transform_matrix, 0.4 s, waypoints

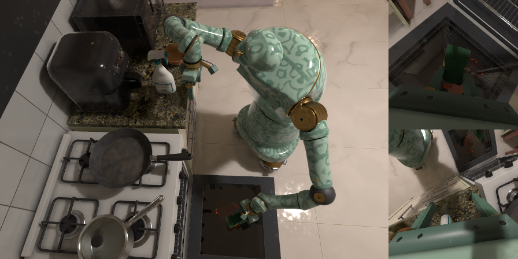R 509 -92 956, 7 7 -99, 74 67 10, 87. L 570 374 350, 54 -6 -84, -12 -99 -1, 41. Camera 757 436 1715, -17 -43 -89, -85 52 -8
right matrix: -0.673 0.737 0.071 0.509 0.740 0.669 0.071 -0.092 0.005 0.100 -0.995 0.956; gripper: 0.087
left matrix: 0.831 -0.117 0.544 0.570 -0.103 -0.993 -0.057 0.374 0.547 -0.009 -0.837 0.350; gripper: 0.041

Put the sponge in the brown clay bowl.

right matrix: -0.673 0.737 0.071 0.509 0.740 0.669 0.071 -0.092 0.004 0.100 -0.995 0.956
left matrix: 0.831 -0.117 0.544 0.567 -0.103 -0.993 -0.057 0.385 0.547 -0.008 -0.837 0.335; gripper: 0.038
